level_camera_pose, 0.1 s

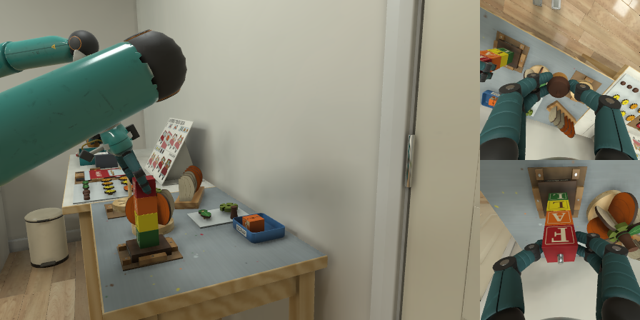R -227 191 762, 36 91 20, -46 -1 89, 40, tips 0 -29 145, 12 29 146, -12 28 147. L -393 96 899, 0 100 0, -76 0 65, 22, tips 0 20 145, 12 -19 146, -12 -20 146. Base. Camera 361, 0 18 98, 100 2 0
R443548440536591520454499589040t500500500i500500500m500500500 L402524475500600500424500565022t500500500i500500500m500500500 B500500500

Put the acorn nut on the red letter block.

R443548440536591520454499589044t500498500i500503500m500503500 L402524475500600500424500565008t500486495i500509497m500514495
